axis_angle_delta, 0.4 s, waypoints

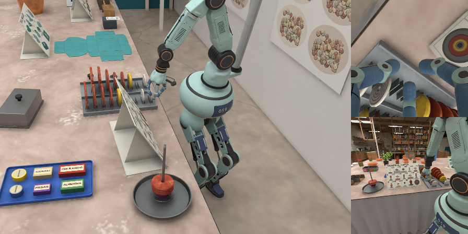R -117 -381 115, -10 -16 -98, -7 -98 17, 28, tips 0 -23 146, 19 11 147, -19 11 147. Base. Camera 1196 -1258 1060, -65 51 -56, 58 81 6

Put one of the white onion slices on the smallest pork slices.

position: -11.8 4.4 -1.0; rotation: 0.46 -0.36 -0.82 19.0; thumb: 0.0 0.1 0.0; index: -0.1 0.0 0.0; middle: 0.1 0.1 -0.1
